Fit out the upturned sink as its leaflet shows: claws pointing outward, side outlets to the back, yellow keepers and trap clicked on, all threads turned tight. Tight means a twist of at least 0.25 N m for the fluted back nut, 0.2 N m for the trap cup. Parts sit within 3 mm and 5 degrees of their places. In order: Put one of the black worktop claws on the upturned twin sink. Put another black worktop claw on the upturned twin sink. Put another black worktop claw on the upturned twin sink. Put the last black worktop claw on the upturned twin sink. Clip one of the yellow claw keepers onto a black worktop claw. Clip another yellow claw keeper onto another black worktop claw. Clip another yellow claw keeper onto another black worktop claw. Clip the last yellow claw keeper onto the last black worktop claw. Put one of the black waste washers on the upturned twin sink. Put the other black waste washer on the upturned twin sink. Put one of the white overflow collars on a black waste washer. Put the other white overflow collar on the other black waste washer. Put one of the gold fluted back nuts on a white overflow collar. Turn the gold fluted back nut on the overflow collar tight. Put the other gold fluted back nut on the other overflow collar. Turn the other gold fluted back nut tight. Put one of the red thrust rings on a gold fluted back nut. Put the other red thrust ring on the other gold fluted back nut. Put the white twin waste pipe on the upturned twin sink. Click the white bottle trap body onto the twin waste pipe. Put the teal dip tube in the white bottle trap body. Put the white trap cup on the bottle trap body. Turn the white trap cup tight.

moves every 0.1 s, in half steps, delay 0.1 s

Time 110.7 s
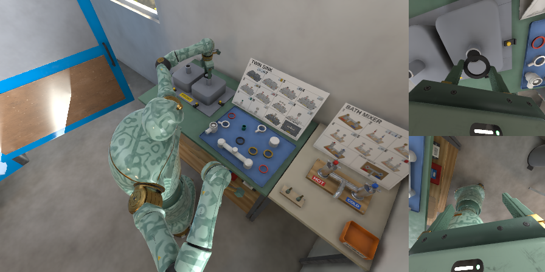C556 R506697307500600499490499400110e481657241 L500720525500600500535500406056e435679497

hold
hold
hold
L506512507
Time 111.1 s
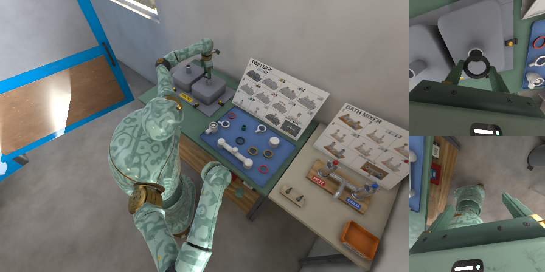C556 R506698307500600499490499400110e481657241 L500720526500600500535500406056e435679497

L512524512
L514524513
L508518510
L505514504
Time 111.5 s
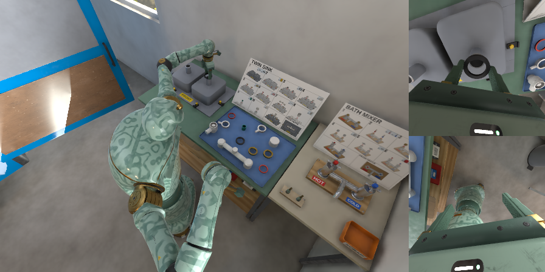C556 R506698307500600499490499400110e480657241 L502724528500600500535500406056e438681498

L499514502
L498514499
L498514499
L500508500
